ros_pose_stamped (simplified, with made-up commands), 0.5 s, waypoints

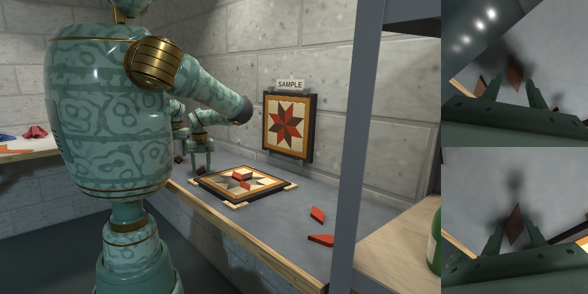R 344 87 881, 0 0 -100, 92 -38 0, 50. L 338 285 901, 0 0 -100, 65 -76 0, 50. Base. Camera -226 -869 1275, 55 79 -26, 81 -58 -2
right_pose: {position: {x: 0.3438, y: 0.0874, z: 0.8811}, orientation: {x: 0.832, y: 0.555, z: 0.002, w: 0.002}}
right_gripper: {position: 0.0498}
left_pose: {position: {x: 0.3380, y: 0.2850, z: 0.9011}, orientation: {x: 0.938, y: 0.348, z: -0.001, w: 0.002}}
left_gripper: {position: 0.0498}
base: {forward: 0.0000, left: 0.0000, turn_left: 0.000}

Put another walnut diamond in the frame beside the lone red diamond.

right_pose: {position: {x: 0.3432, y: 0.0877, z: 0.8842}, orientation: {x: 0.832, y: 0.555, z: 0.002, w: 0.001}}
right_gripper: {position: 0.0358}
left_pose: {position: {x: 0.3380, y: 0.2849, z: 0.9012}, orientation: {x: 0.938, y: 0.348, z: -0.001, w: 0.002}}
base: {forward: 0.0001, left: 0.0001, turn_left: 0.000}
